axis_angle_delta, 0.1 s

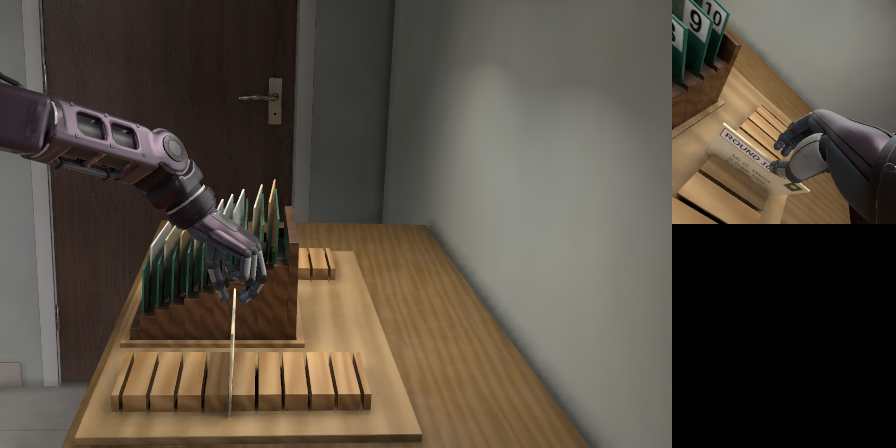R 545 -230 149, 0 0 -100, 100 0 0, 13, tips 12 27 105, 20 52 105, 6 52 105, -8 34 56, -18 33 50. Base. Camera 574 -1237 521, 10 96 -26, 100 -9 4

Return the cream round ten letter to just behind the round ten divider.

position: 0.0 0.0 -0.2; gripper: 1.3; thumb: 0.0 0.0 0.0; index: 0.0 0.0 0.0; middle: 0.0 0.0 0.0; ring: 0.0 0.0 -0.1; little: 0.0 0.0 -0.1
base: 0.0 0.0 0.0
